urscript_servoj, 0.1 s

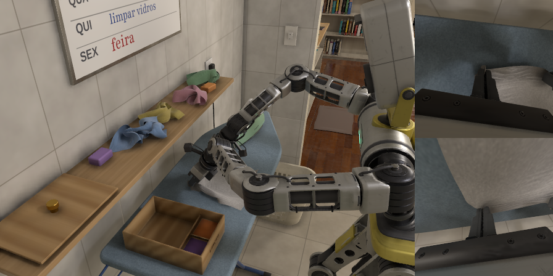R joints 101 21 -123 81 -107 46 -111, 614 -107 906, 53 4 -85, -7 100 0, 2. L joints 81 16 -91 71 -121 62 -130, 623 35 906, 51 -12 -85, -22 -98 0, 2. Torso joints 406. Base. Camera 236 941 1653, 30 -81 -50, -94 -33 -2
servoj([1.7714, 0.3590, -2.1545, 1.4080, -1.8615, 0.8070, -1.9376]) # right
rq_move(251) # right
servoj([1.4219, 0.2784, -1.5919, 1.2436, -2.1048, 1.0785, -2.2628]) # left
rq_move(250) # left
set_torso([0.406])
set_base([0.000, 0.000, 0.0000])

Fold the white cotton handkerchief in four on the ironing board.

servoj([1.7591, 0.3443, -2.1517, 1.3635, -1.8415, 0.8096, -1.9703]) # right
rq_move(248) # right
servoj([1.4204, 0.2622, -1.5914, 1.1986, -2.0984, 1.0667, -2.2887]) # left
rq_move(244) # left
